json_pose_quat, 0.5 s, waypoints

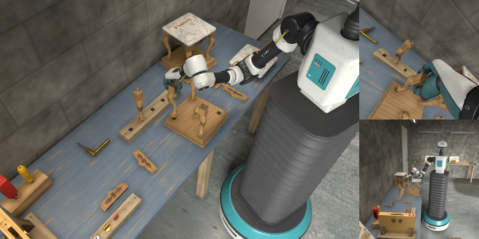R 401 -427 240, 0 0 -100, 38 -93 0, 26, tips 16 27 124, 21 68 125, 4 68 126, -12 62 122, -28 63 110. Base. Camera 886 412 1268, -32 -52 -79, -85 53 0
{"arm": {"position": [0.401, -0.427, 0.240], "rotation": [0.001, 0.981, 0.193, -0.002], "gripper": 0.026, "thumb": [0.016, 0.027, 0.124], "index": [0.021, 0.068, 0.125], "middle": [0.004, 0.068, 0.126], "ring": [-0.012, 0.062, 0.122], "little": [-0.028, 0.063, 0.110]}, "base": [0.000, 0.000, 0.000]}

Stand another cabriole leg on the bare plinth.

{"arm": {"position": [0.404, -0.423, 0.232], "rotation": [0.006, 0.981, 0.194, -0.007], "gripper": 0.011, "thumb": [0.018, 0.056, 0.113], "index": [0.020, 0.049, 0.119], "middle": [0.005, 0.055, 0.121]}}
